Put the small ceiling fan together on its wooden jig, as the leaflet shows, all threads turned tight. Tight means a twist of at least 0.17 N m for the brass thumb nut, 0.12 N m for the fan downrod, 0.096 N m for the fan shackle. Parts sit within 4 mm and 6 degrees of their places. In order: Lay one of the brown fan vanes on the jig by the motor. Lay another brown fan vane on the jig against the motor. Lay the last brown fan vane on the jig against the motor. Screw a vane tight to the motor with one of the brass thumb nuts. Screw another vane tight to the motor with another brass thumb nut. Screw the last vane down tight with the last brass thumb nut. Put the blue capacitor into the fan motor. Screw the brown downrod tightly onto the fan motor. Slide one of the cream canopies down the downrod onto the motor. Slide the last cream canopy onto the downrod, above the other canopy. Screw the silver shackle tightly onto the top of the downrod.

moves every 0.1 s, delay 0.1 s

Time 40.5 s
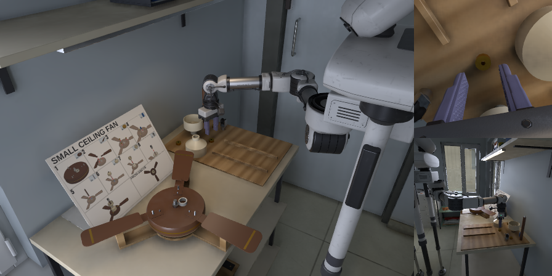C533 R500688545500600500426500433040e589623530

R499507501500499500500
R499516501
R499524501500499500500
R500526501500499500500
R500522501500499500500
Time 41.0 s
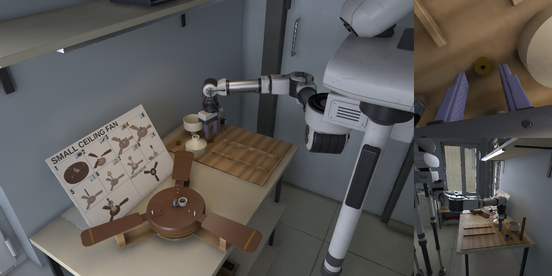C533 R500694545500600500427500432040e588626530

R500516500
R500509500
R500503500
hold
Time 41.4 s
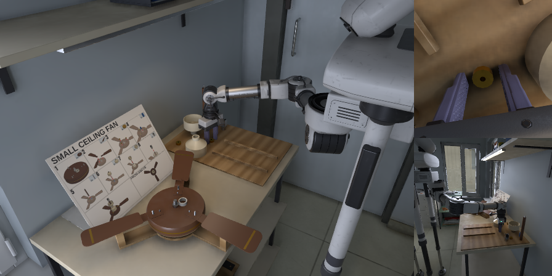C533 R500701546500600500427500431040e588630529

hold
R500500500500500500460
hold
hold
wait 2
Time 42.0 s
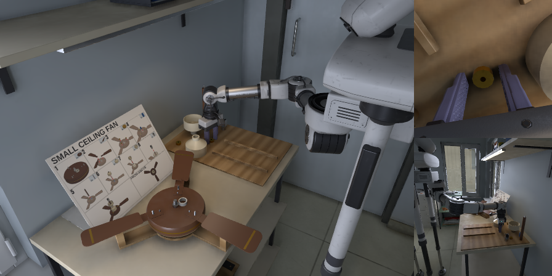C533 R500701546500600500427500431037e588630529

hold
hold
hold
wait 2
R500489500
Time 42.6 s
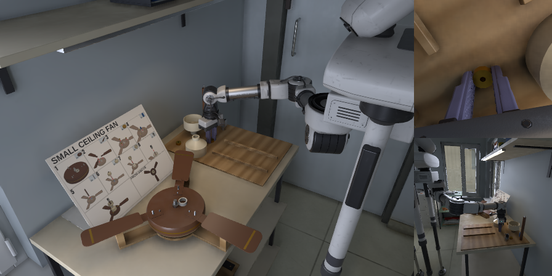C533 R500701546500600500427500431022e588630529

R500477498500499500500
R500464491500497500500e503484501
R500459480500494500500e503483500
R501464465500489500500
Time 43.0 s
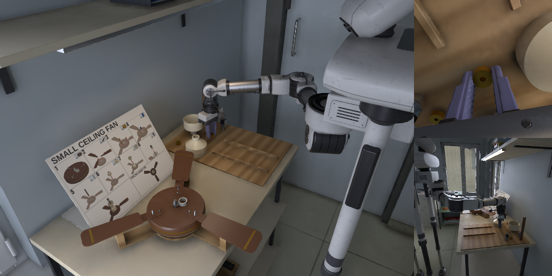C533 R500690543500600500429500429022e589625530

R502473451499484499500
R502483443499481499500
R501489440499481500500
R500492439500480500500
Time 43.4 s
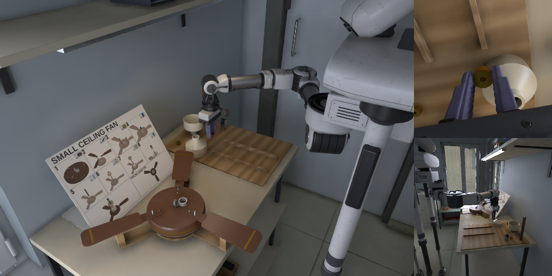C533 R500680523500600500448500415022e590619529

R499492439500480500500
R495491440499480500500
R491491441499479499500
R485490442499478499500
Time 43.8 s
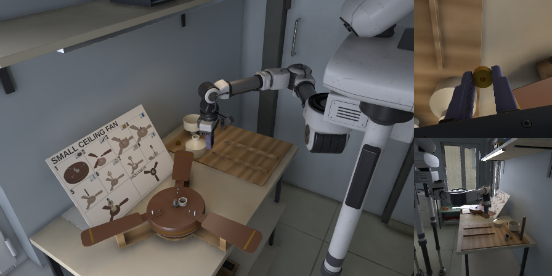C533 R498676497500600500474500403022e584617529

R480490442500478500500
R475490445500478500500
R471489447499478500500
R467489449499478500500
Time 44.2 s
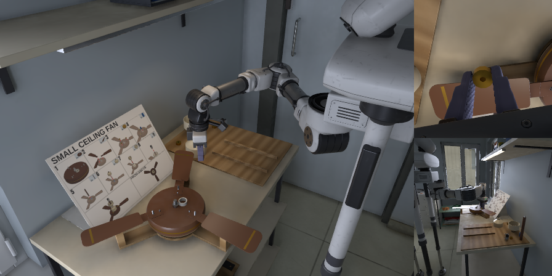C533 R489672474501600501507501400022e564614527

R466490451500479501500
R468494455500480501500
R472498461500482500500
R482508474500486500500
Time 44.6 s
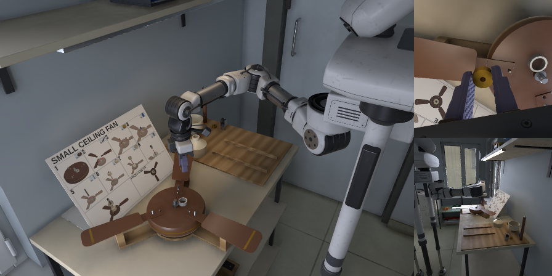C533 R474668455500600500536500407022e541612518

R491515488499491501500
R497512497499496501500
hold
hold
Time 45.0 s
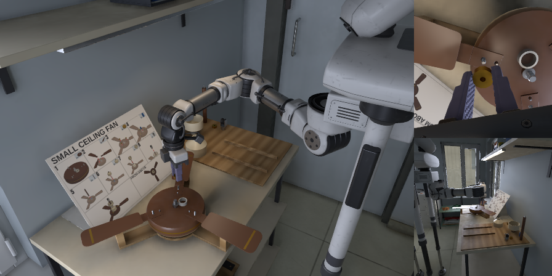C533 R470673450500600500547500412022e534615514

hold
hold
R500509500
R500518500
R500522500
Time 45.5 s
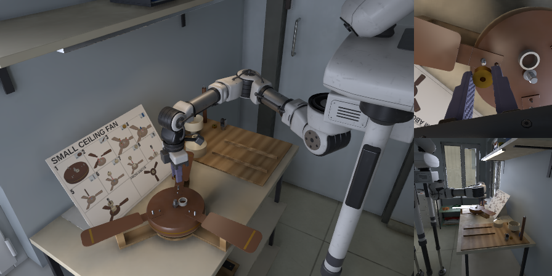C533 R470675450500600500547500411022e534615514

R500520500
R500516500e499511500
R501512500e499511500
R500507500e499505499
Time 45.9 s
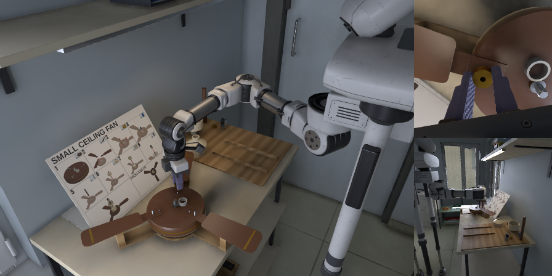C533 R471683450500600500547500412022e533620514

hold
hold
hold
R500501501500524500500
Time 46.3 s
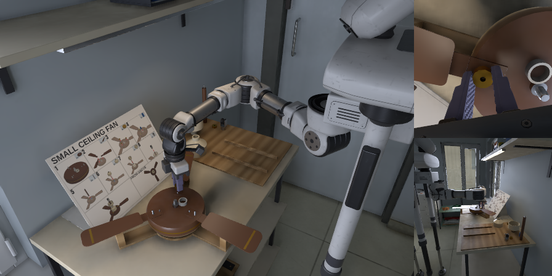C533 R471684450500600500547500411022e533621514

R500501501500548500500
R500501501500559500500
R500501501500560500500e500499500
R500501501500561500500
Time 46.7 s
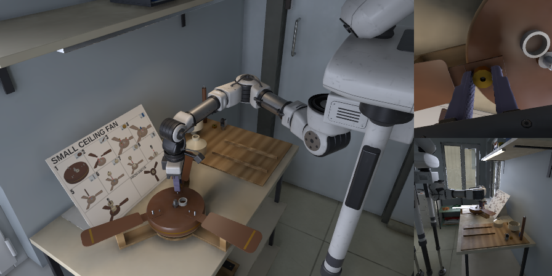C533 R471684450500600500484500401022e533620514

R500501501500560500500
R500501501500560500500e500501500
R500501500500560501500
R500501500501560501500
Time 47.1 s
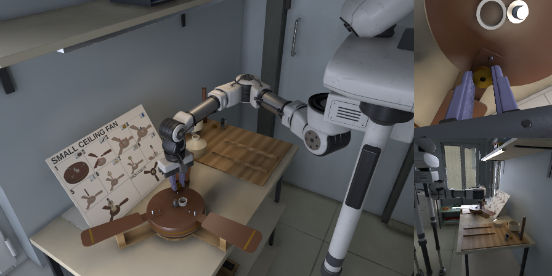C533 R471684450500600500414500449022e533620514

R500501500500560500500
R500501500500560500500
R500501500500560501500
R500501500500559501500e500502500
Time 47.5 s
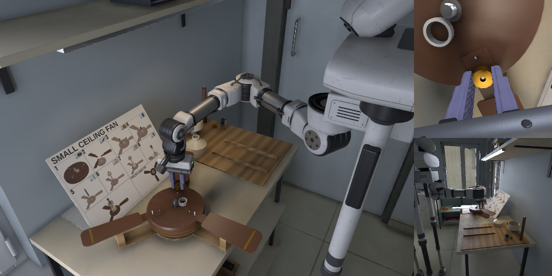C533 R471684450500600500410500543022e533618514

R500501500500559501500
R500501500500560501500
R500501500500560501500
R500501500500560501500
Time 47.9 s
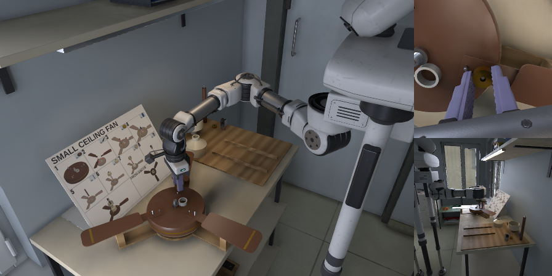C533 R471684450500600500464500593022e533619514

R500501500500560500500
R499501500500560500500
R499501500500559500500
R499501500500559501500e500501500
